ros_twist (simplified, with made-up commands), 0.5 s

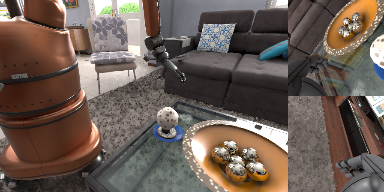R 429 17 585, 0 0 -100, 100 0 0, 81, tips 13 -10 103, 18 89 104, 3 90 105, -11 90 102. L 68 642 579, 0 0 -100, -71 -71 0, 81, tips 12 31 90, 18 -110 90, 3 -109 91, -11 -110 89. Camera 729 413 849, -88 13 -45, 15 99 -1

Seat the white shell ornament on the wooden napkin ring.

finished: true
